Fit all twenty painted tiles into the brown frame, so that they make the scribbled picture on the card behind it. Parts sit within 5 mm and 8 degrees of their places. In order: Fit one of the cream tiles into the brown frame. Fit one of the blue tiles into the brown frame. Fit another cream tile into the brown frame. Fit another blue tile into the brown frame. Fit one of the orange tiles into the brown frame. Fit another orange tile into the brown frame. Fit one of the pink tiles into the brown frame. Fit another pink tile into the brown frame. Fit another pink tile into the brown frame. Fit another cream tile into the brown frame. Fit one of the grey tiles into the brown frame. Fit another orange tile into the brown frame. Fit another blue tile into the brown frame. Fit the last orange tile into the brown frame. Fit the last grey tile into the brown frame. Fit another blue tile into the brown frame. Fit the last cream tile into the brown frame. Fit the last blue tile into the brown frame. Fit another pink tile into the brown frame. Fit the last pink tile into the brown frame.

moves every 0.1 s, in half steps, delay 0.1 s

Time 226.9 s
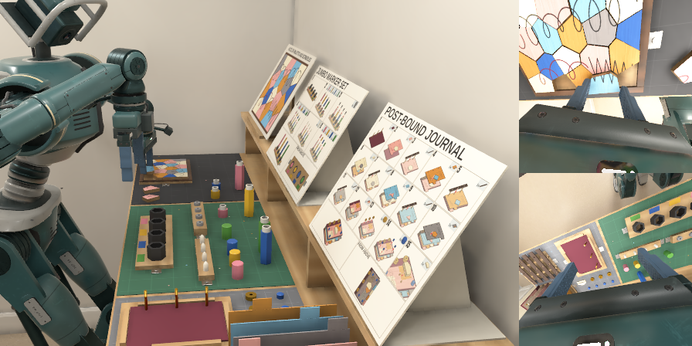C518 R437594528500600500498500600110e388564478 L404655720502599510484510402052e336575738

L500508500
L500508500
L500506500
L500504500
hold
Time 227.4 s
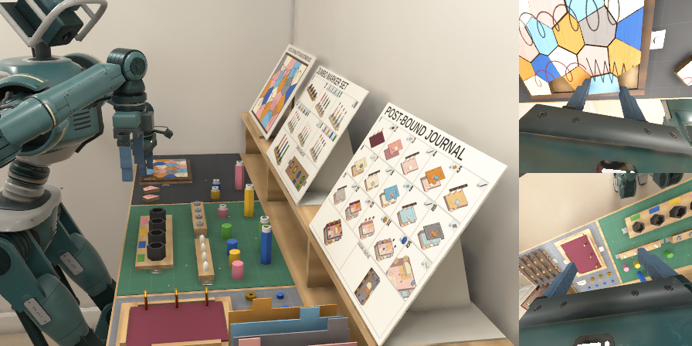C518 R437594528500600500498500600110e388564478 L404657720502600510483510402052e337575738

hold
L500502500500500498510
L500502500500500498508
hold
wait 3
L500490500
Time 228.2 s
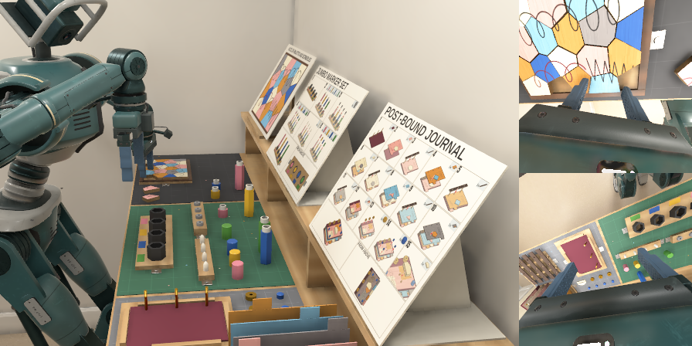C518 R437594528500600500498500600110e388564478 L404657720503599510484510402060e337574738

L500480500
L500474500
L500472500e489506493
L500472500
L500474500
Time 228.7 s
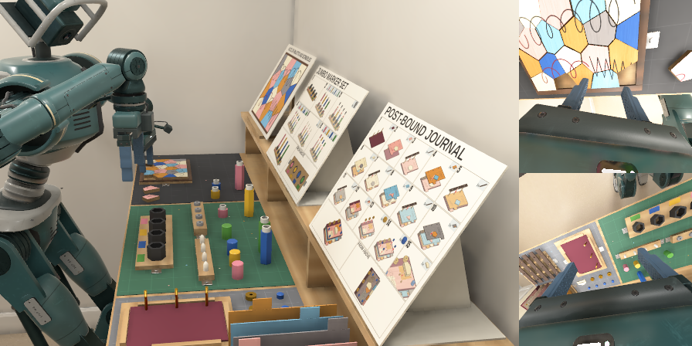C518 R437594528500600500498500600110e388564478 L404652720503599510483510402060e334575737

L500484500
hold
hold
hold
B500499501
B500495503
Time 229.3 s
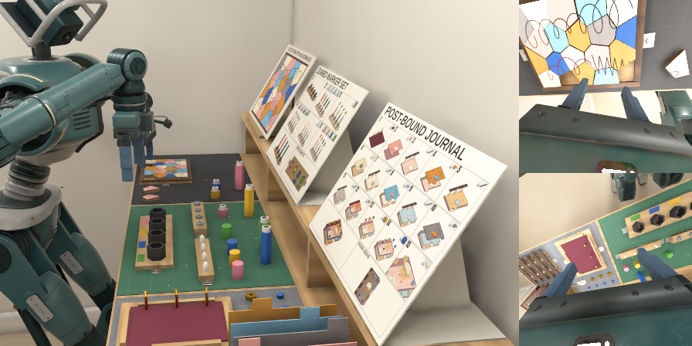C518 R437594528500600500498500600110e388564478 L404648720503599510484510402060e333575736

B501489505
B502483508
B502478511
B502474513
B502470514
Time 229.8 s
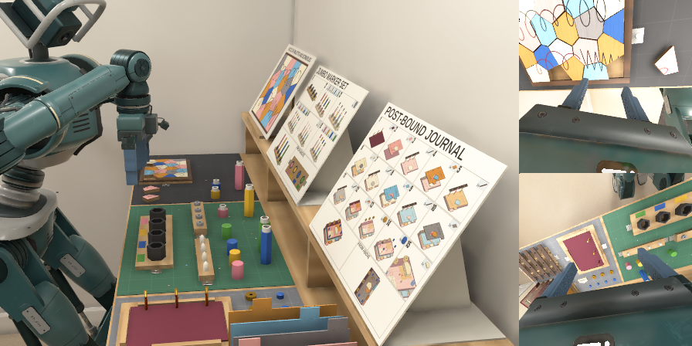C518 R440594522500600500495500600110e393564471 L402649713503599510486510401060e331575729

B503467515
B503466516
B503465517
B503466517
B503467516
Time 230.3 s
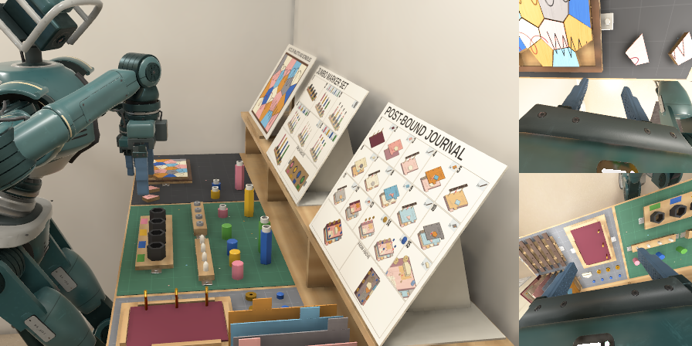C518 R447594509500600500489500599110e403564456 L397648697502599510493510401060e326575709

B503470515
B502474513
B502478511
B501482509
B501487506
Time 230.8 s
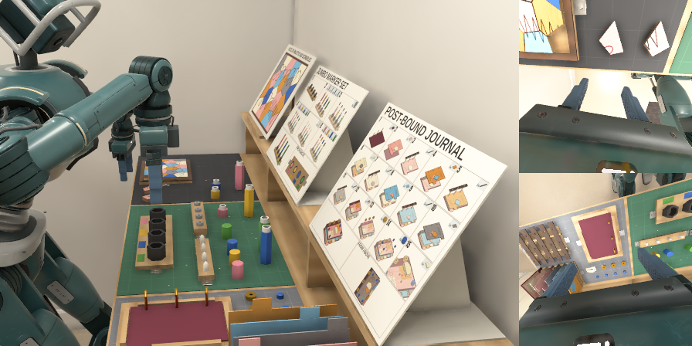C518 R454594499500600500484500599110e413564443 L395648684502599510498510401060e322575691

B500493503
hold
hold
hold
hold
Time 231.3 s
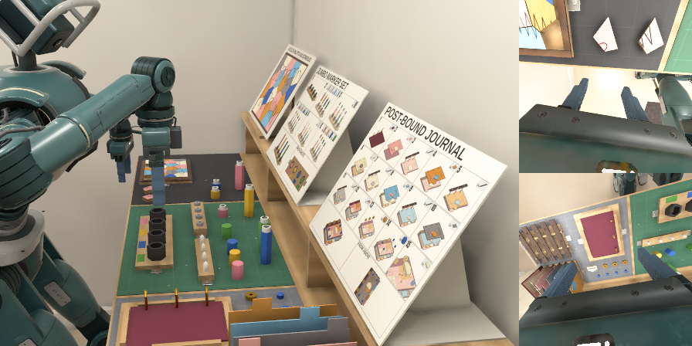C518 R455593497500600500483500599110e416564440 L394649682501599510499510401060e322575687

L504500497500494500484
L511502493498488500500
L522504487498478500500
L532506482496468500500
L537506480496464501500
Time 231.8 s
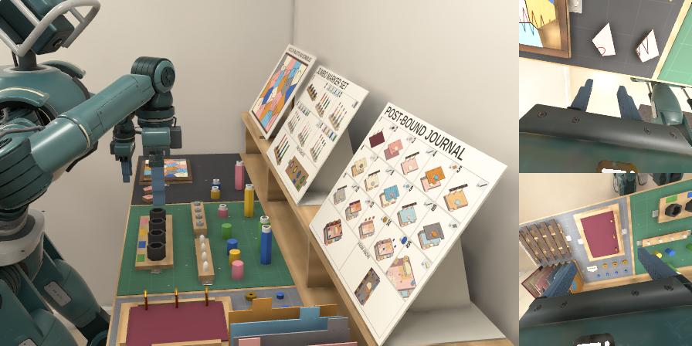C518 R455594497500600500483500599110e415564440 L398649680500600509512509401044e325575690

L535508480496464501500
L537508478496462500500
L537508478494462497500
L537508478494464497500
L537506478496464498500
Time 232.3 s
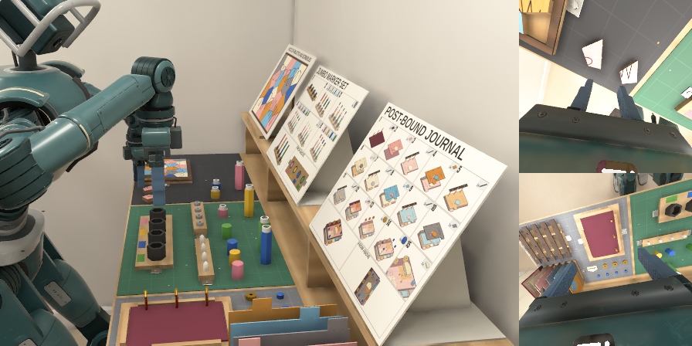C518 R455594497500600500483500599110e416564440 L408651674498600504545504411044e340575697

L537506478496462498500
L535506480496464498500
L526506485498474498500
L515504492498486498500
L506502497498494500500
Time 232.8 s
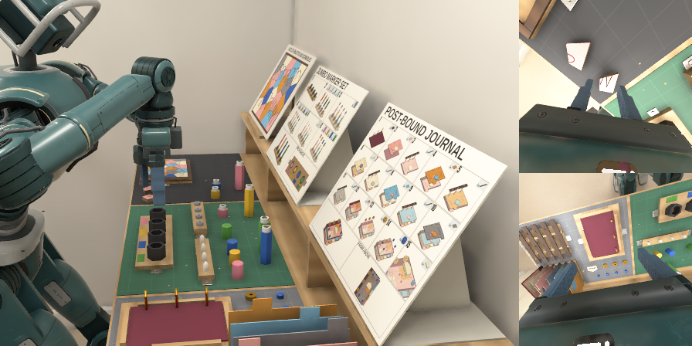C518 R455594497500600500483500599110e416564440 L417653669500600501570501428044e353574701

L502500498500498500500
hold
hold
L498510500
L498520500
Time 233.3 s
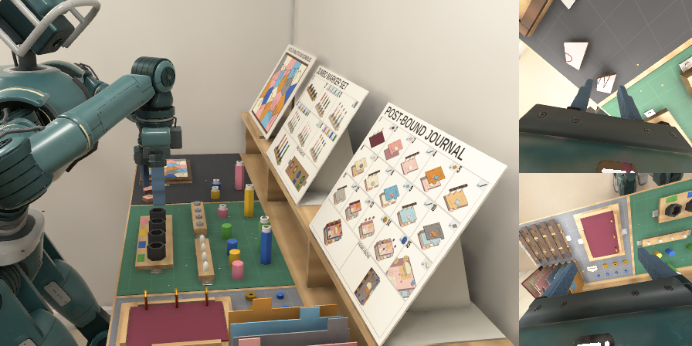C518 R455594497500600500483500599110e416564440 L418653669500600500571500430044e354573701

L500524500
L502522500
L500516500
L500510500
L500506500
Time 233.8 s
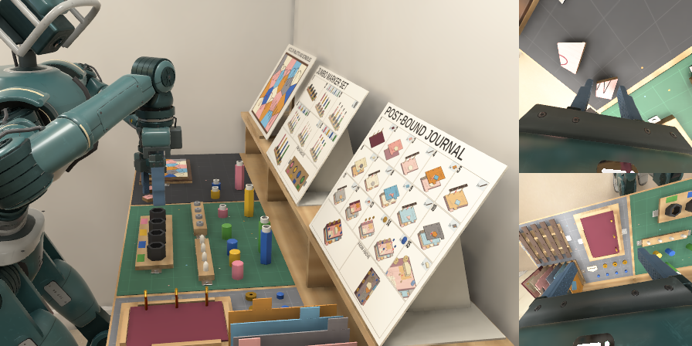C518 R455594497500600500483500599110e416564440 L417659669500600500571500430044e357573701

L500504500
hold
hold
L500500500498500500493
hold
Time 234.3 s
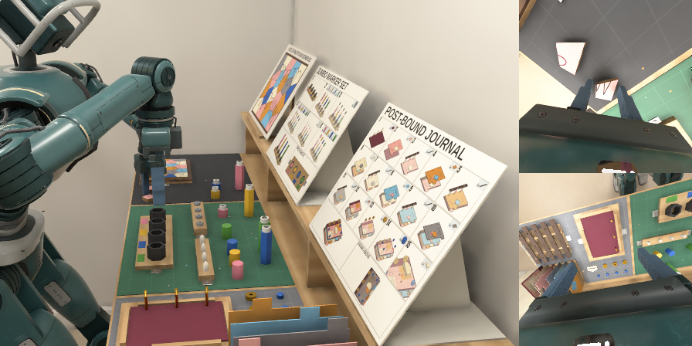C518 R455594497500600500483500599110e416564440 L417659669500600500571500430043e358573701

L500500500500500500493
hold
L500500500500500500493
hold
L500498500500500500493
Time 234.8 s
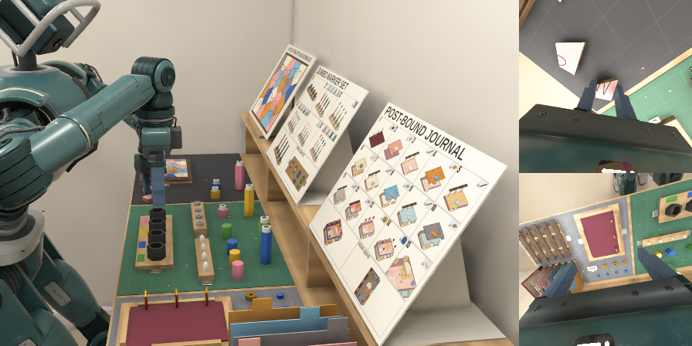C518 R455594497500600500483500599110e416564440 L417660669500600500571500429032e357574701

L500492500500500500504
L500486500
L500480500
L500476500
L500476500
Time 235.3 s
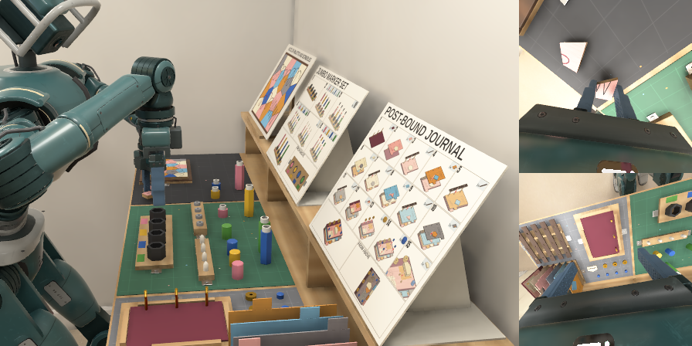C518 R455594497500600500483500599110e416564440 L417656669500600499571499430032e356573701

L500480500
L500490500
hold
hold
L499498510500504500500
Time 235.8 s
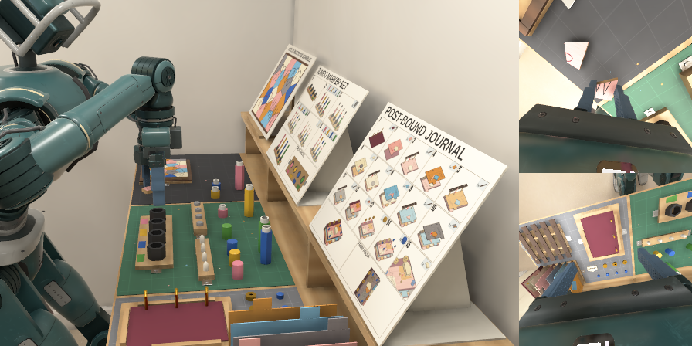C518 R455594497500600500483500599110e416564440 L417653669500600499571499429032e354573701

L497498522500510500500
L492498545500518500500
L488498569500528500500
L484498585500534500500
L483500591500536500500
